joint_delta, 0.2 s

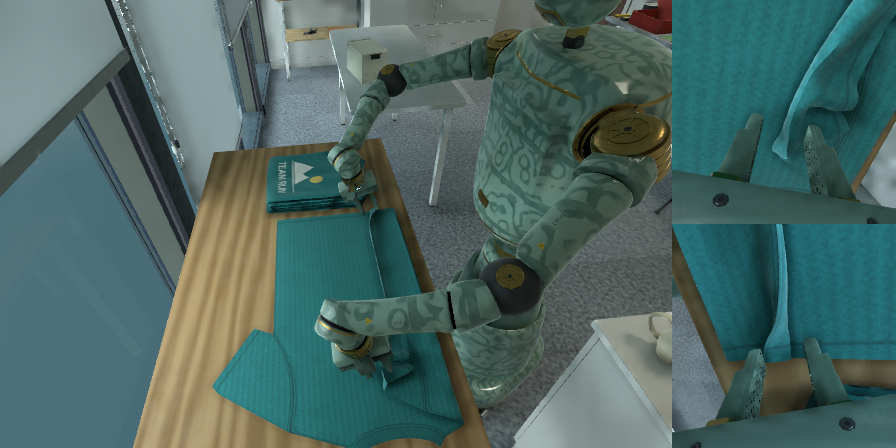R joints 78 28 -105 78 -111 93 -69, 425 -167 836, -36 0 -93, 93 2 -36, 35. L joints 66 34 -73 47 114 -116 -39, 494 364 838, -36 0 -93, -93 -1 36, 37. Torso joints 373. Base. Camera 589 743 1617, -5 -74 -68, -99 10 -4

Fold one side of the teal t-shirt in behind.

R505511504528469469540504 L494523511546462551492500 B500500500
